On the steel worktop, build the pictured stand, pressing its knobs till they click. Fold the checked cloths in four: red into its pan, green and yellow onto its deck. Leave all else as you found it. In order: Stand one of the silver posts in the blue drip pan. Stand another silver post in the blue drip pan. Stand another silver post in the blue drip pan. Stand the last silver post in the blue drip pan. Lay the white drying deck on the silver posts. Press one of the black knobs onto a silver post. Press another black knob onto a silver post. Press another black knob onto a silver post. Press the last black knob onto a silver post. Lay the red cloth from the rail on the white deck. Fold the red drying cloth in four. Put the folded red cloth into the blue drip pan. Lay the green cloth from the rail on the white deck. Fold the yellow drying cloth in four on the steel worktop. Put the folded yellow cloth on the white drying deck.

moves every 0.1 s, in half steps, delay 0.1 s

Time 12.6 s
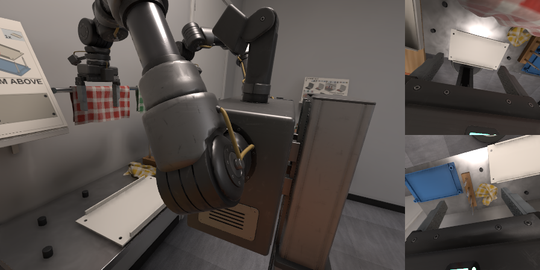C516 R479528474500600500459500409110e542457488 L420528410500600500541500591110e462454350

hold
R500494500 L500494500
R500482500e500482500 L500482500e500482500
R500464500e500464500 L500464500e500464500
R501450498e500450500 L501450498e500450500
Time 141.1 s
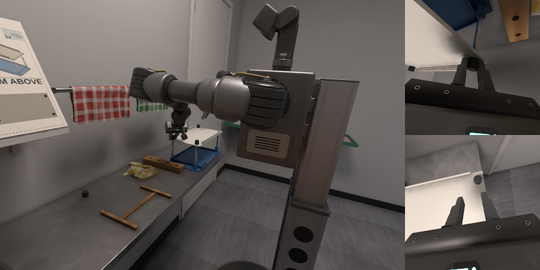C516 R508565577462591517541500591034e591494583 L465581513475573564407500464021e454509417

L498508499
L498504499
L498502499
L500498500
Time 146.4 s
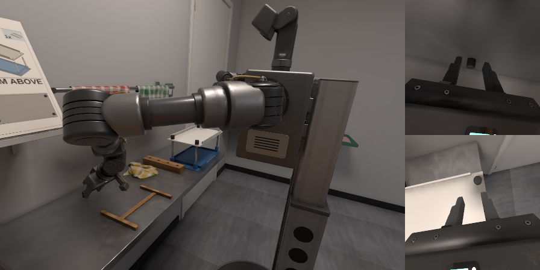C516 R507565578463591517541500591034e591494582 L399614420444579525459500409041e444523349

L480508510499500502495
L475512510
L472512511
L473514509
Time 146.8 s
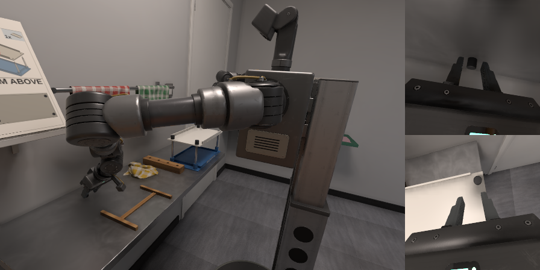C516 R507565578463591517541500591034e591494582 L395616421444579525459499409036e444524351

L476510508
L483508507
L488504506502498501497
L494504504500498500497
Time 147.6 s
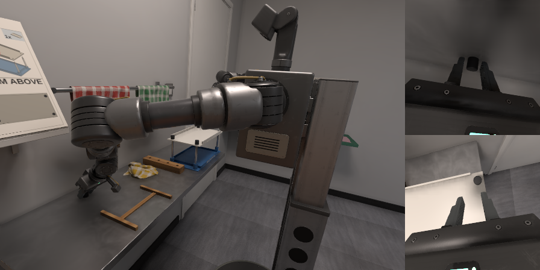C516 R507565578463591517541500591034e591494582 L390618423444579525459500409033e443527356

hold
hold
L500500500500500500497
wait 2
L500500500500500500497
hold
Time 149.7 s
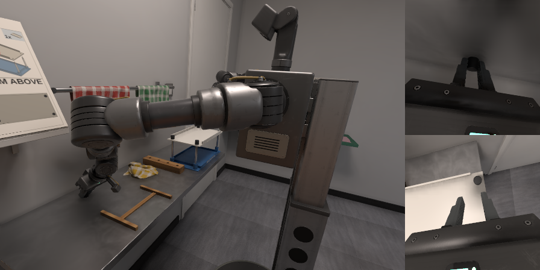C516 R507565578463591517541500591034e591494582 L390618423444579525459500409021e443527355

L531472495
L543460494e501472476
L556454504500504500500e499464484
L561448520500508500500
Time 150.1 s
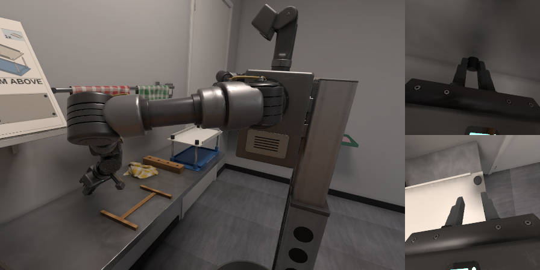C516 R507565578463591517541500591034e591494583 L396614423444579525459500409021e444524352

L569446542500514500500
L574442558500518500500
L576440568500520500500
L577440570499520497500
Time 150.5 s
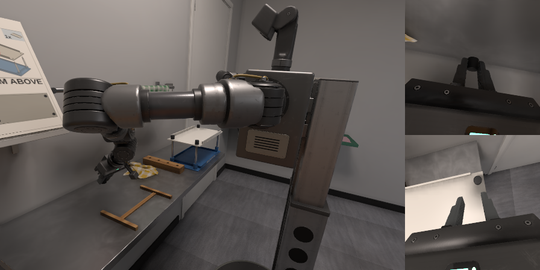C516 R507565578463591517541500591034e591494583 L409603429445578530452500412021e443517353

L578438573499522497500e490454557
L580438574500522500500e492450567
L580440574500522500500
L577444575500520500500
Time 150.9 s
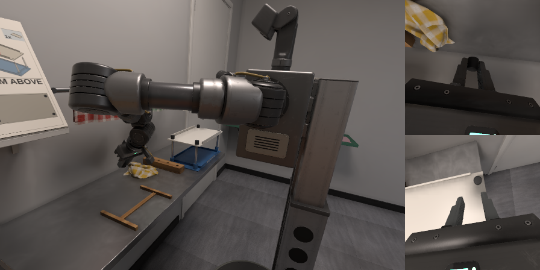C516 R507565578463591517541500591034e591494583 L424591443451579537440500420021e441508363

L569448582500522500500
L563458590500522500500
L555468598500520500500e512472590
L551472607501520498500
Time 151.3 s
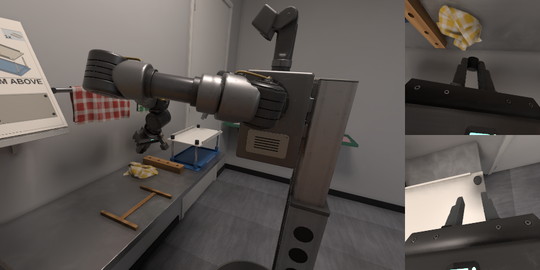C516 R507565578462591517541500591034e591494582 L438581459456578544429500430021e442501378

L549474610500522500500
L549476610500522500500
L548476607500520500500
L546476607501520498500e530488581
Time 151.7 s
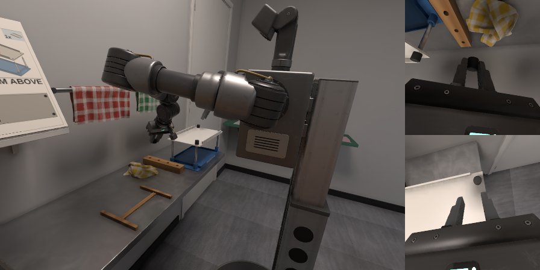C516 R507565578463591517541500591034e591494583 L448576480463579549419500441021e446498396

L545476604502520501500
L543478596502520501500
L533482574500514500500
L520488550500510500500
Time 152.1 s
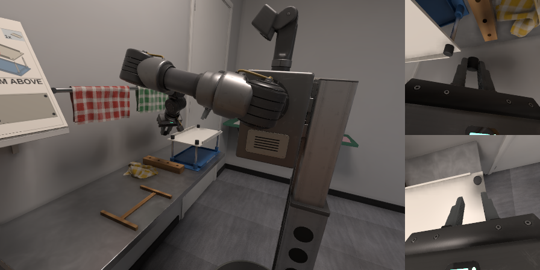C516 R507565578463591517541500591034e591494582 L457571501470579554412500452021e452496411

L510492525
hold
hold
hold
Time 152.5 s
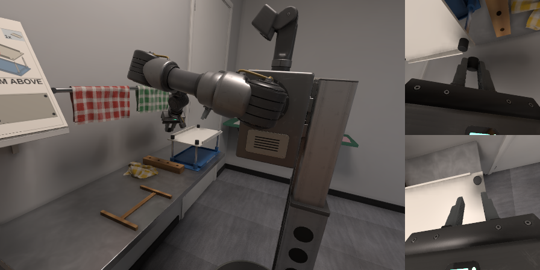C516 R507565578463591517541500591034e591494583 L460570508473579555410500456021e455496416

hold
B500500497
B500500488
B500500474
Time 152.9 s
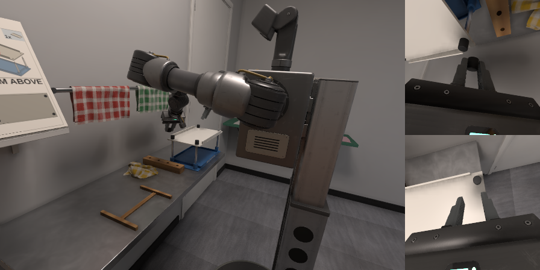C516 R508565578463591517541500591034e591494582 L460570508473579555410500457021e454496416

R504500502 L504500502 B500500459
R505500503 B500500447
R505500503 L505500504 B500500437
B500500430
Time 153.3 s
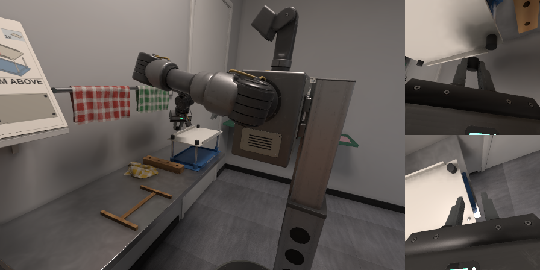C516 R528565586465591522552500585034e608495580 L472570522480579558405500468021e454496429

R503498499 B500500424
B500500422
L503498499 B500500422
B500500424
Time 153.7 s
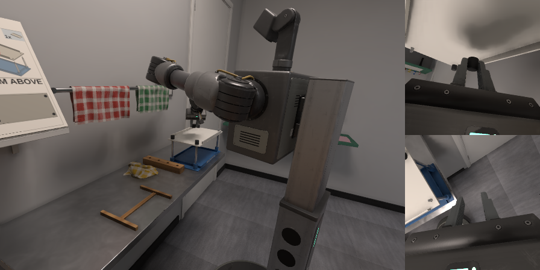C516 R565565593471591529570500572034e641495570 L496570543493579561401500489021e459496455

B500500431
B500500438
L496500498 B500500449
R496500498 B500500461
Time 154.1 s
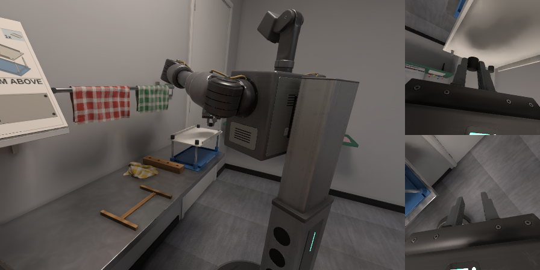C516 R598565592476591534582500557034e670495555 L522570557505579561400500509021e468496479

R496500500 L495500497 B500500474
B500500488
R494498499 L495500497
hold
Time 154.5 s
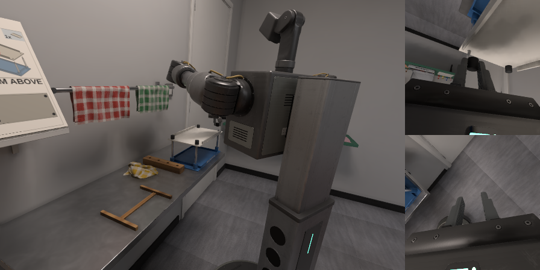C516 R609565591479591535586500552034e680495547 L530570560509579561401500515021e473496488

hold
hold
hold
L503502504
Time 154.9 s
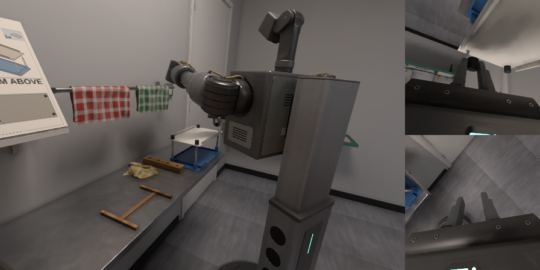C516 R608565590479591535586500552034e679494547 L529570560509579561401500515021e473496487

L504504511
L507510519
L511512528
L514514531
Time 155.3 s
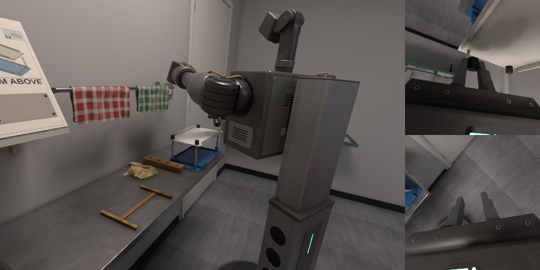C516 R608565590479591535586500552034e679494547 L530571562509579561401500515021e474497488

L515514534
L514516531
L511516528
L508512520
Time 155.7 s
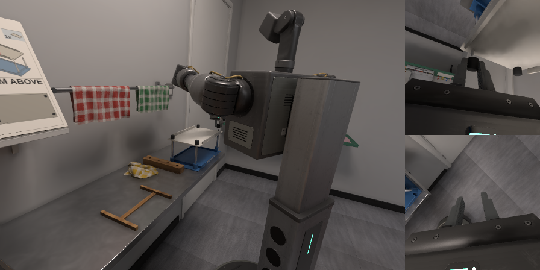C516 R608565591479591535586500552034e679494547 L533574569509579561401500515021e479500491

L506510512
hold
hold
hold
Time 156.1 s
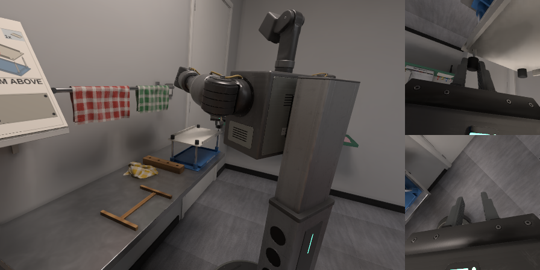C516 R608565591479591535586500552034e679494547 L534576571509579561401500515021e482502492

hold
L497502501
hold
L497506501
L500508500
L500510500
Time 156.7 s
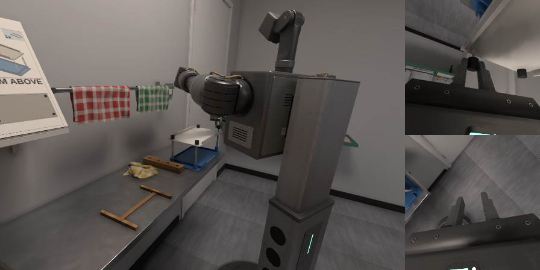C516 R608565591479591535586500552034e679494547 L534577571509579561401500515021e481502492

L500510500
L500508500
L501510498
L499510497
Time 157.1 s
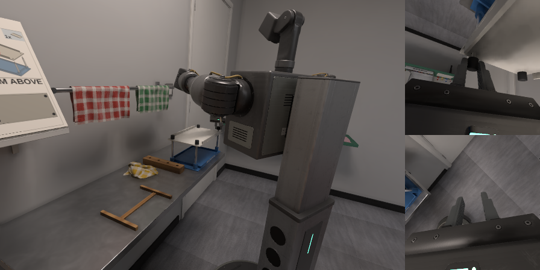C516 R608565591479591535586500552034e679494547 L534579571509579561401500515021e481504492

L498510499
L498510499
L500510500
L500510500
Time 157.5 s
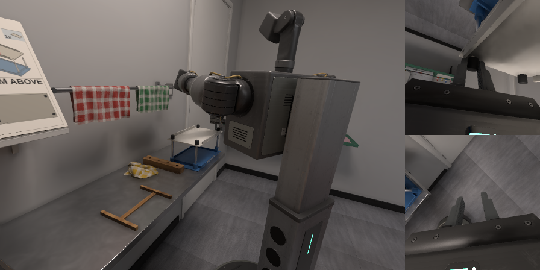C516 R608565590479591535586500552034e679494547 L534581571509579561401500515021e481505492

L500510500
L500514500
L498516499
L498520499
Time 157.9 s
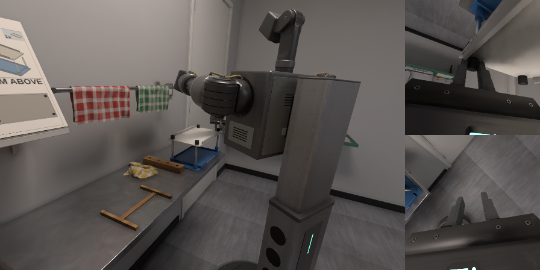C516 R608564590479591535586500552034e679494547 L534581571509578562401500515021e481506493

hold
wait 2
L497516501
L497512501
L497508501
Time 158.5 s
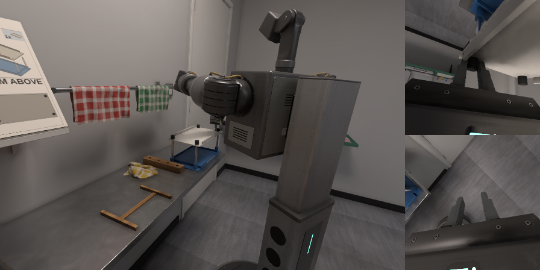C516 R608564590479591535586500552034e679494547 L534581571509578562401500515021e481506492

L499504502
L500500500
L500498500
L498496499
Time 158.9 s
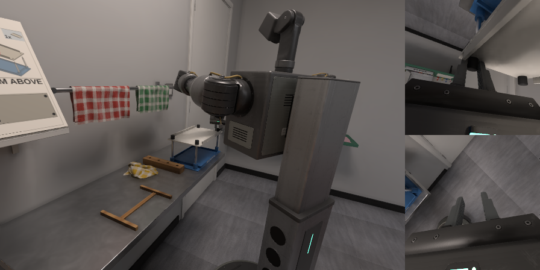C516 R608565590479591535586500552034e679495547 L534581571509578561401500515021e481506493

hold
hold
hold
hold
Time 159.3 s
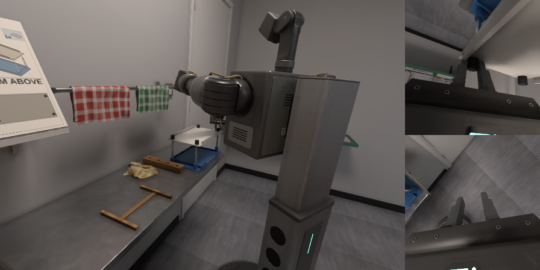C516 R608565591479591535586500552034e679494547 L534581571509579561401500515021e481506492

hold
L501498498500500500511
hold
hold
hold
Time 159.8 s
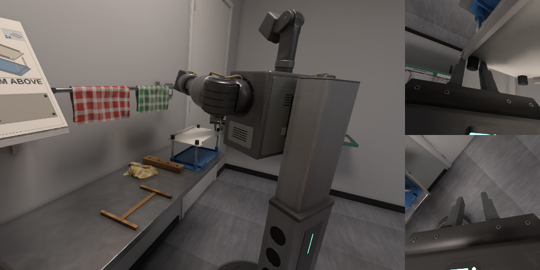C516 R608565591479591535586500552034e679494547 L534581571509579561401500515032e481506492

L500500500
hold
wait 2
R494498495 L499492493
R486500491 L498484486
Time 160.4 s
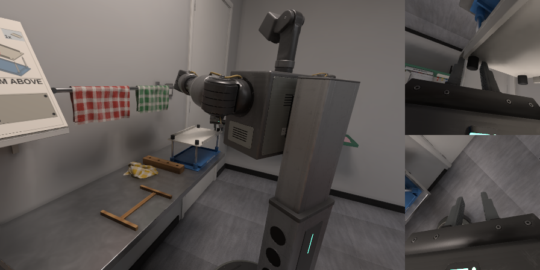C516 R608565590479591535586500552034e679494547 L534581571509579561401500515032e481506492

R474500485 L494470475
R464500478 L490460466500498500500
R455496469499504502500 L481456457499492497500
R450496465500510504500 L472462453498486495500
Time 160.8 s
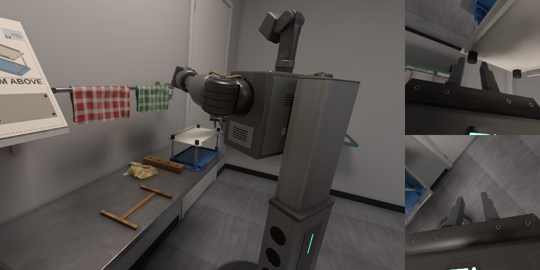C516 R603565587479591535586500552034e676493549 L533574566509579561401500514032e478502491

R446494461498516508500 L459470451500478491500
R440494458497520510500 L449478449499472488500e457478475
R439494455497522510500e436466522 L441484447498468486500e456478472
R438494454499524511500 L439484446498466486500
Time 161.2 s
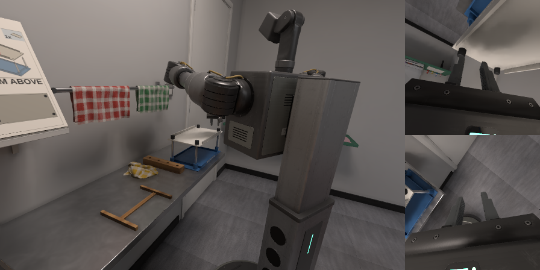C516 R592564580478590537591505541034e667489553 L525569556504578562400507499032e470497487

R438492454499524511500 L437484446498466486500
R438492454497524512500 L439484446498466486500
R439492455497524512500e410462512 L439484446498466486500
R439492455497524512500e402444502 L442484445498464486500
